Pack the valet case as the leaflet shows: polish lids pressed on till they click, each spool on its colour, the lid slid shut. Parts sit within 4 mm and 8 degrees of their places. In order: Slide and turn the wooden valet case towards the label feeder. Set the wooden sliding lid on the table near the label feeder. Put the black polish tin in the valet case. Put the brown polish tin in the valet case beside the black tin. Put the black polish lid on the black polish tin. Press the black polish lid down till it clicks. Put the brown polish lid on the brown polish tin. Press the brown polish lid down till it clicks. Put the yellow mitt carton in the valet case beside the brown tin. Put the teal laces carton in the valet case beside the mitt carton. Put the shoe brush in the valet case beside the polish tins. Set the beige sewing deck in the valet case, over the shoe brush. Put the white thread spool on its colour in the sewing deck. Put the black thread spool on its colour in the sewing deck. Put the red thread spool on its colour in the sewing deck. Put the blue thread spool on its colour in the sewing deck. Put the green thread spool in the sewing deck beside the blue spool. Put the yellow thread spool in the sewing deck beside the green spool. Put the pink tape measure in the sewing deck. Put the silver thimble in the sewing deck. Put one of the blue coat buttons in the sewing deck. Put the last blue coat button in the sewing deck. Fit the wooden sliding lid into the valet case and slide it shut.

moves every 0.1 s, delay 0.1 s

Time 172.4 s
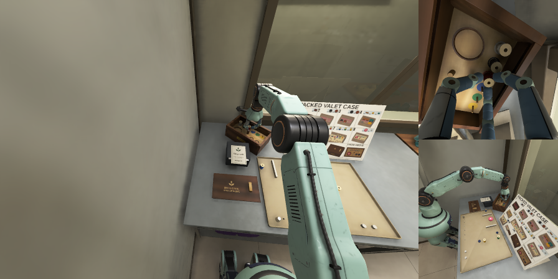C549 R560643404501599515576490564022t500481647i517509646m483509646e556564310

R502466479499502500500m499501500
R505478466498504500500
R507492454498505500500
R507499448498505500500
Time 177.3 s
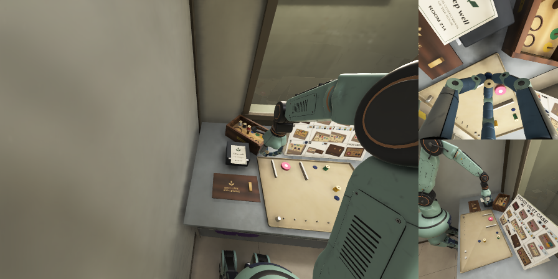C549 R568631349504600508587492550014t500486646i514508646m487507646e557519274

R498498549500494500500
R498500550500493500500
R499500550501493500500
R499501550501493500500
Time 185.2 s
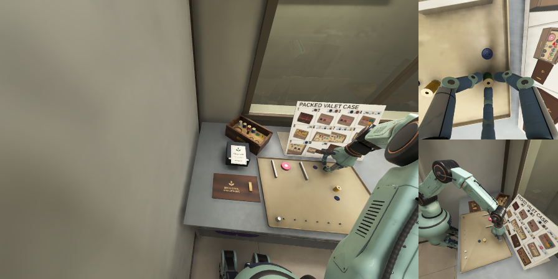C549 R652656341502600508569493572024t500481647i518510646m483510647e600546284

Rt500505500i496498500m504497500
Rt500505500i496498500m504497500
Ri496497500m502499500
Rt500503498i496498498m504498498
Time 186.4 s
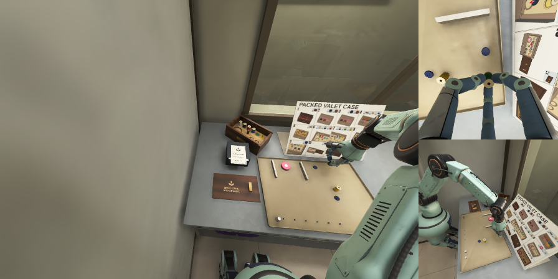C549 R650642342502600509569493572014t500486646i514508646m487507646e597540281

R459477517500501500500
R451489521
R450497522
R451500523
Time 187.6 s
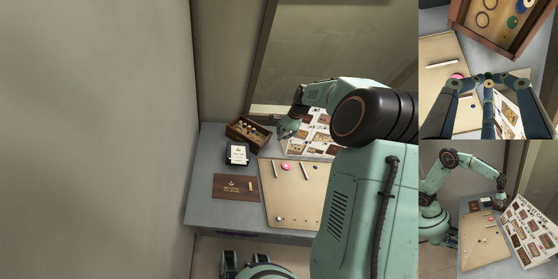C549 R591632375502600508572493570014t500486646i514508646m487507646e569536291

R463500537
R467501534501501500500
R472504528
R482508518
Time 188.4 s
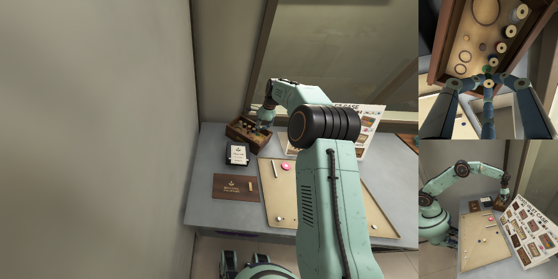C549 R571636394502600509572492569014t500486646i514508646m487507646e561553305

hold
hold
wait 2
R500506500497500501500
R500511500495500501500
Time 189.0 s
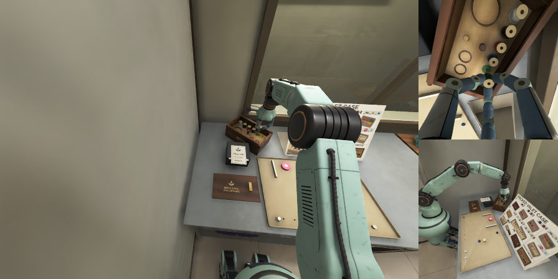C549 R572636394502600508572493569014t500486646i514508646m487507646e561553305

R500513500
R500511500499500500500
R500511499
R500510500
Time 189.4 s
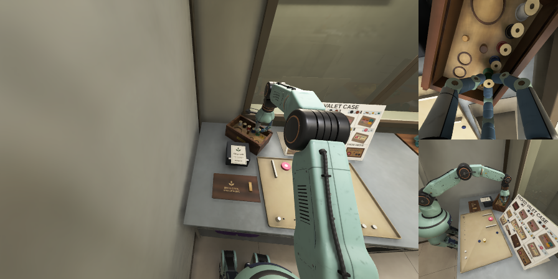C549 R572641394501600504572496569014t500486646i514508646m487507646e562558307

R500506500
hold
hold
Rt500506498i493496497m508495496
Rt500502499i498499499m503498499
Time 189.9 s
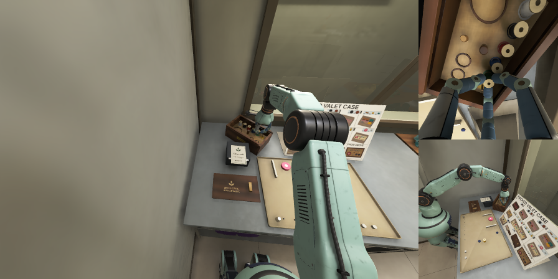C549 R572644394501600504572496569014t500486646i514508646m487507646e562559308

Rt500499500i501501500m499501500
Rt500497500i503502500m497502500
Rt500496500i503502500m497502500
hold
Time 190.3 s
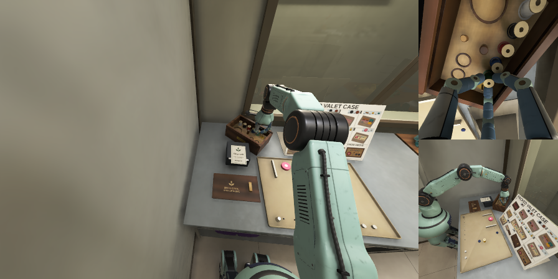C549 R572644394501600504572496569018t500484647i515509646m485508647e562559308

hold
Ri502502500
R500498500
R499487500i502503500
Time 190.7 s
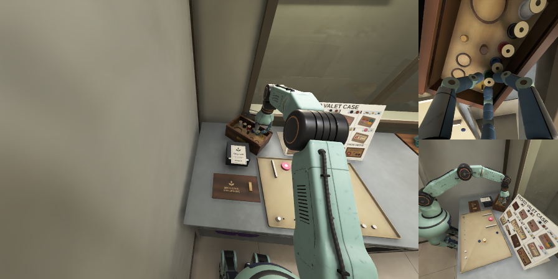C549 R571643394501600504572496569022t500481647i517509646m483510647e562559308

R502476497499500500500
R515481483499496500500t500499500i500500501m499500500
R529493469499492500500m499501500
R537498461500491500500
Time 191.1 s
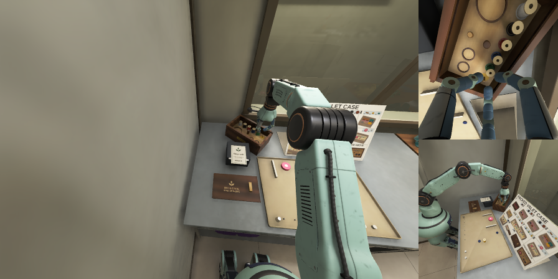C549 R574637390501600503570497571024t500481647i518511646m483510647e563553304

R538499460499491500500t500499500
R537500461499491500500
R537500462499491500500
R537500461499491500500
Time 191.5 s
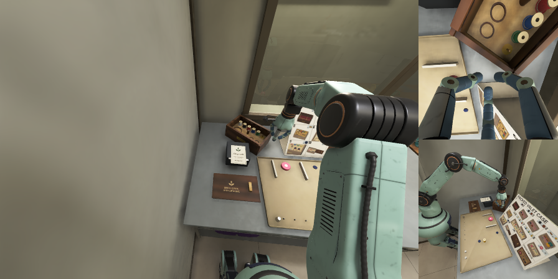C549 R590636373501600503560497580025t500480647i518511647m482510647e569540294

R537500461499491500500
R538500461499490500500
R537500462499491499500
R537500461499491499500
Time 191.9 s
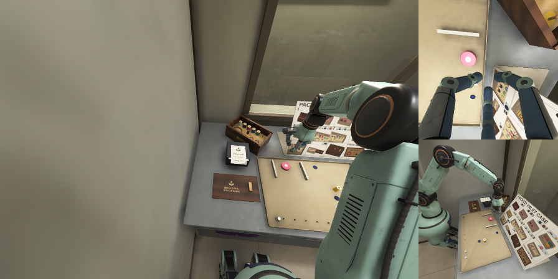C549 R607636356500600503548498588025t500479647i518510647m482510647e575532285

R536499462499491500500
R537500462498491500500
R537500462499491500500
R537500461499490500500
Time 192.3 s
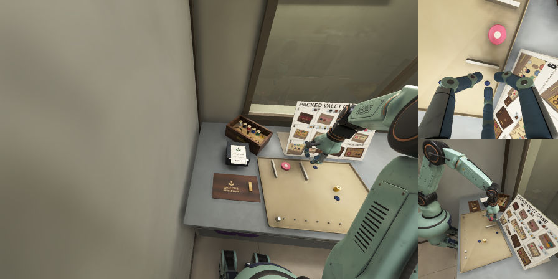C549 R624636339500600502535498594025t500479647i518510647m482510647e581528278

R537500461499490499500
R537503462499491499500
R535506464499492500500
R527516472499493500500
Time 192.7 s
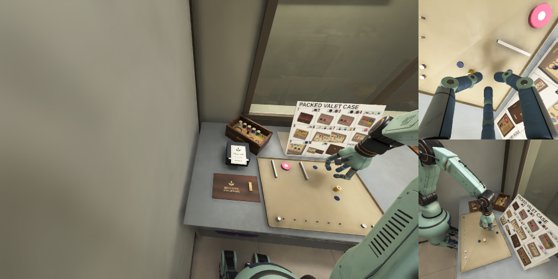C549 R640637322500600501521499598025t500479647i518510647m482510647e588526271

R517525482499496500500
R508524491499498499500
R503517497
R500508500
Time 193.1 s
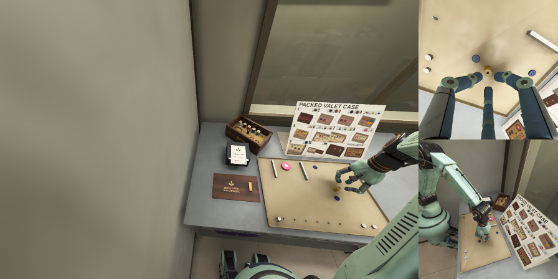C549 R649645313500600500513500599025t500479647i518510647m482510647e595530270

R499503500500500500500
hold
hold
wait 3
R501509501t500497500i503501500m497501500
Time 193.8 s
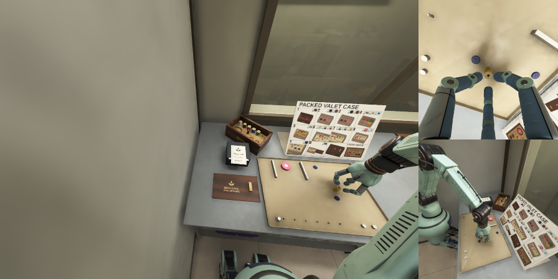C549 R649648313500600500513500599025t500479647i518510647m482510647e595531271

R502518502
R502519501i502501500m498501500
R501514500
R500507500
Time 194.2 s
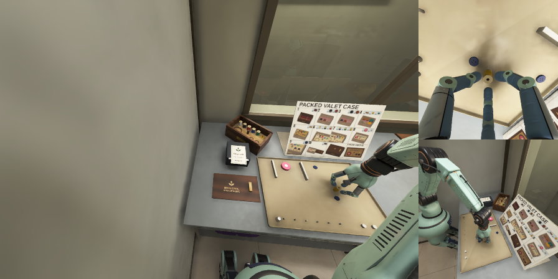C549 R649654313500600500513500599030t500477647i520511647m480511647e598534273

hold
hold
Rt500505500i495498500m505497500
hold
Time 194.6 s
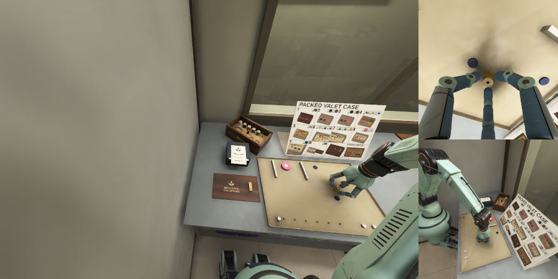C549 R649655313500600500513500599030t500476647i520511647m480511647e598535274

Rt500505500i495497500m505497500
Rt500505500i495497500m505497500
Rt500505500i495497500m505497500
Rt500505500i495497500m505497500
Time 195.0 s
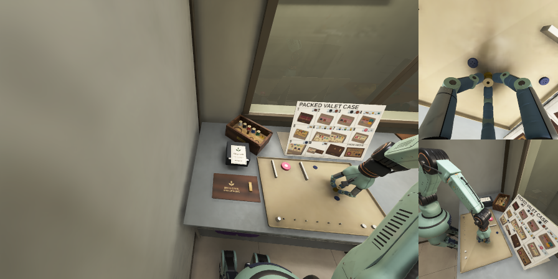C549 R649655313500600500513500599018t500483647i514509647m486508647e598535274

Rt500502499i497498498m503498498
Rt500505497i493496495m508496495
Rt500508495i489493493m511494493
Rt500509495m511494493
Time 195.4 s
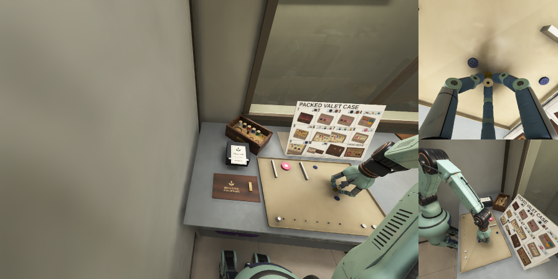C549 R649655313500600500513500599015t500484647i513508647m487507647e598535274

R500498500
R500486500i489494494m510494494
R498472502500499500500
R490465511500494500500t500508497
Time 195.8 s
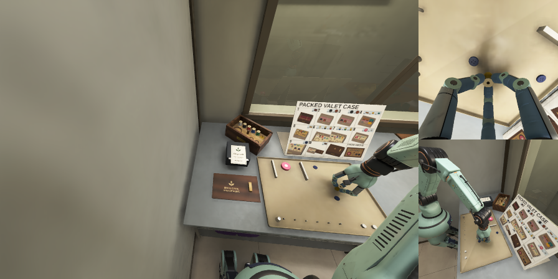C549 R649651313500600500513500599014t500484646i513507646m488507646e597534273

R480467520500488500500
R474477528500484500500
R471489531500482501500
R470496532500482501500
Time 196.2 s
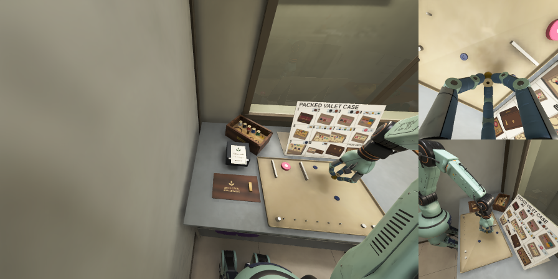C549 R640639323500600500494500600014t500484646i513507646m488507646e590528272

R470497532500481500500
R470497532500481500500
R470496532501482501500t500508496i488495494m509493495
R469496532501482501500
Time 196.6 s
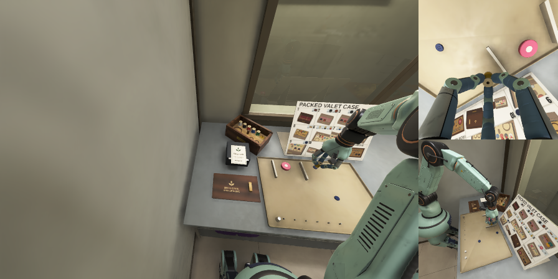C549 R627638337500600500466501594014t500484646i513507646m488507646e584529277

R470497532500481500500
R470497532500481500500
R470497532501482500500
R470497531501482501500
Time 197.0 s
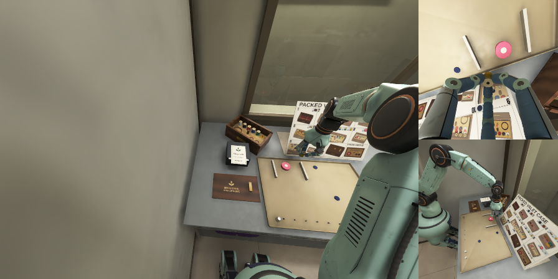C549 R613636351500600500440501580014t500484646i513508646m487507646e579531283

R469497532500481501500
R470496532500482500500
R470497532501482500500
R470497532501482500500
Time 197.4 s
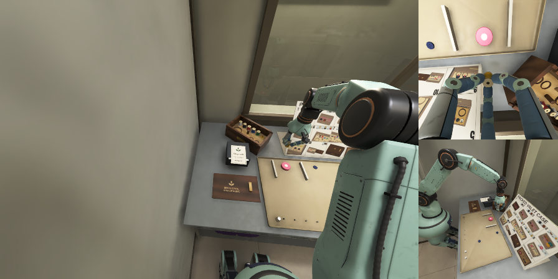C549 R599634365500600500420501560014t500484646i513508646m487507646e574536290

R470497532500481501500i490494494m510494495
R470497531500482501500
R471497531501482500500
R474498528501484500500
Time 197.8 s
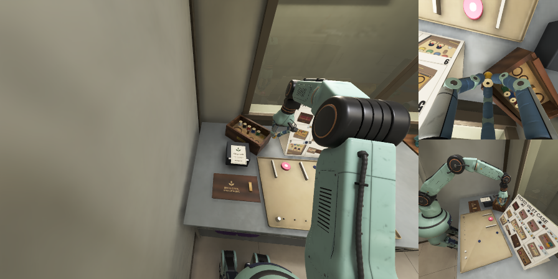C549 R586633379500600499407500536014t500484646i513508646m487507646e569544298

R478501523501487500500
R486507515500491500500
R493510508500495501500
R498507503
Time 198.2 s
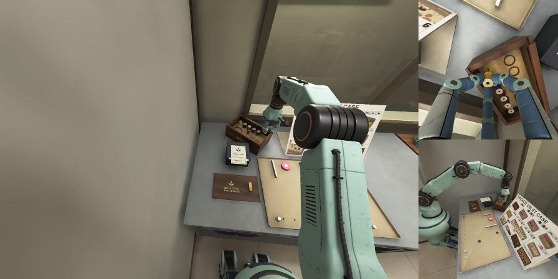C549 R578634388500600499402500519014t500484646i513508646m487507646e565553304

R500502500501500500500
hold
hold
hold
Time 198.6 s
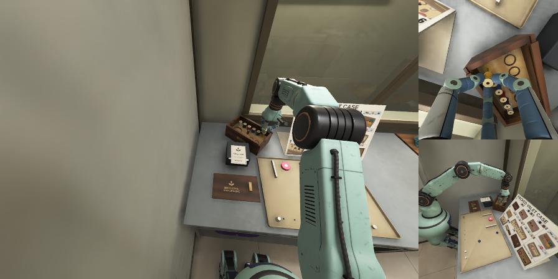C549 R577635388500600500402500518014t500484646i513508646m487507646e565554305

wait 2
R500507500501500499500t500509496i491494495m511495494
R500513499501500497500
R500513499
R500509500
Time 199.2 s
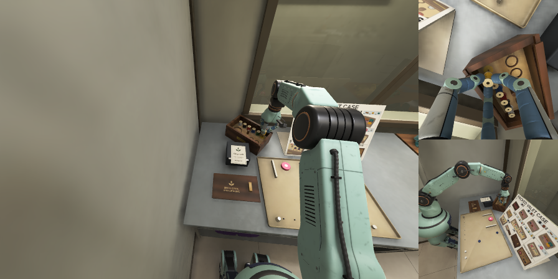C549 R578638388502600501402502518014t500484646i513507646m488507646e564554305

R500509500
R500509500i489494495m509493495
hold
R500501500
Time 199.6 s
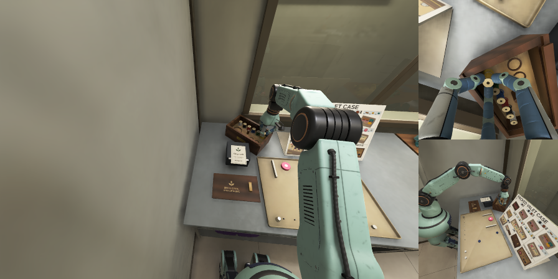C549 R578643388503600501402502518014t500485646i513507646m488508646e564555305

hold
hold
Rt500504498i495497498m505497498
Rt500501500i500499500m501500500
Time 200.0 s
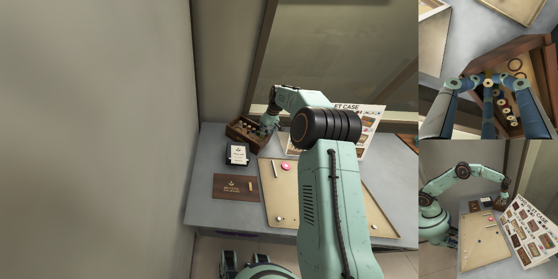C549 R578643388503600501402502518014t500485646i513508646m487507646e564555305

Rt500498500i502501500m498501500
Rt500496500i503502500m497502500
hold
hold
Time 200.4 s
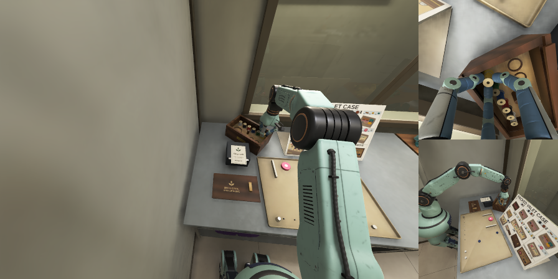C549 R578643388503600501402502518019t500482646i515509647m486509647e564555305

Ri501501500m498501500
hold
R500495500
R500486500
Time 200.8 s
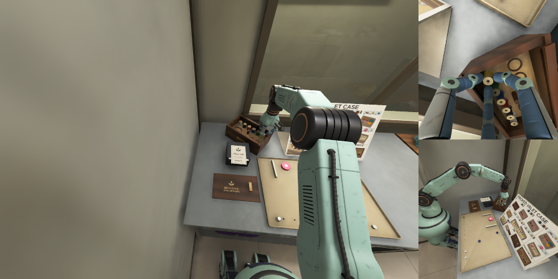C549 R578643388503600501402502518022t500481646i517510647m483510647e564555305

R500482500
R500485500i501500500
R500491500
R500496500
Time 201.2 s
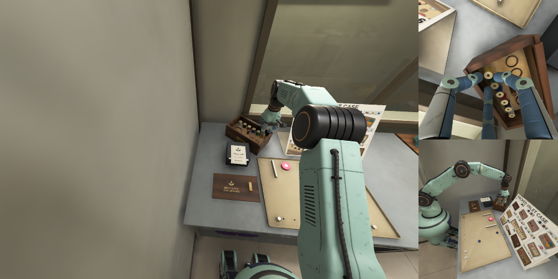C549 R578636388503600501402502518024t500480646i517510647m483510647e564553304

hold
hold
R503492495501503500500t500494500i505503500m495503500
R506487488501507500500t500484500i513508500m486508500
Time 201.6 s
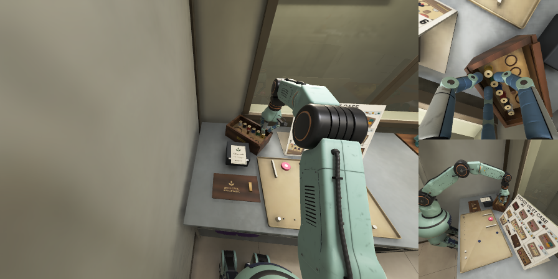C549 R578635388503600501402502518024t500480646i518510647m483510647e564552304

R511494478500512501500
R515506471499516501500
R517511469500518501500
R517512468500518501500i502501500
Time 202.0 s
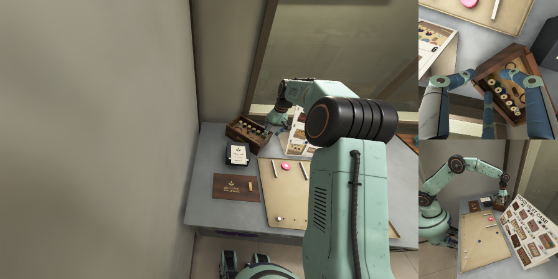C549 R582634379502600502406501535053t500465646i529517647m470517647e566543298

R517512467499518500500
R516512468499518500500
R516512468499518501500
R517511469499518501500
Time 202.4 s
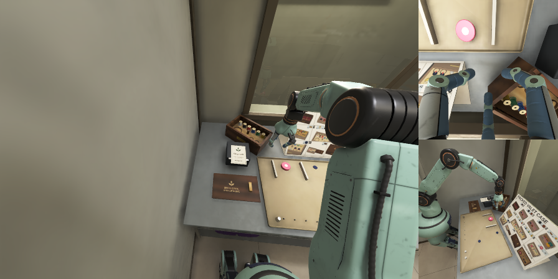C549 R590639365501600501419500559056t500464646i531518647m469518647e568535291

R517512468499518500500
R516512468500518500500
R514512472500515500500
R512512478499512500500
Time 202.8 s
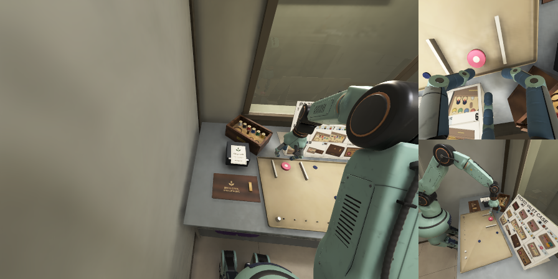C549 R597645351500600501439499579056t500464646i531518647m469518647e572531285

R507514486499508501500
R504513493499504500500
R502508498
R500502500500500500500
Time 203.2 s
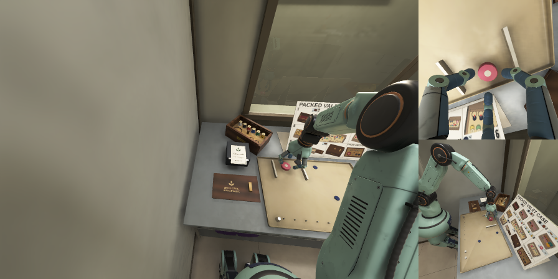C549 R601650344500600500450500586056t500464646i531518647m469518647e574531284

hold
hold
hold
R499510500
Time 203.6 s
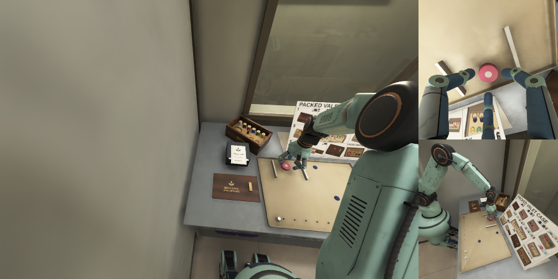C549 R601651344500600500450500586056t500464646i531518647m469518647e574531285

R499518500
R499518500
R499513500
R500507500
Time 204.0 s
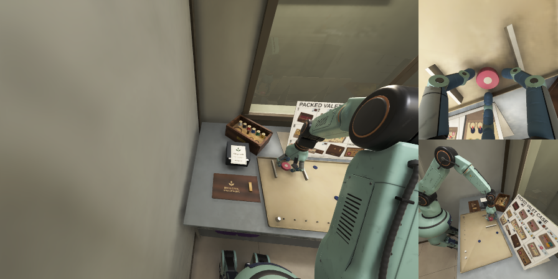C549 R600657344500600500450500586056t500464646i531518647m469518647e575534287

hold
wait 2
Rt500504500i495497500m504497500
hold
Rt500504500i495497500m504497500
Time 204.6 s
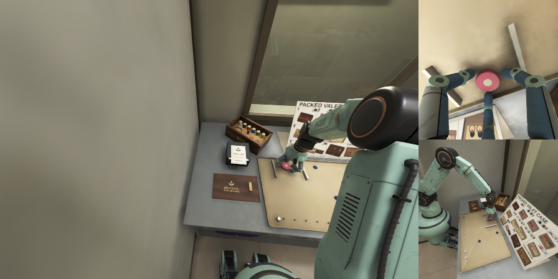C549 R600658344500600500450500586054t500465646i530518647m469518647e575535288

Rt500504500i495497500m505498500
Rt500504500i495497500m505498500
Rt500504500i495497500m505498500
Rt500501501i499499500m502499500
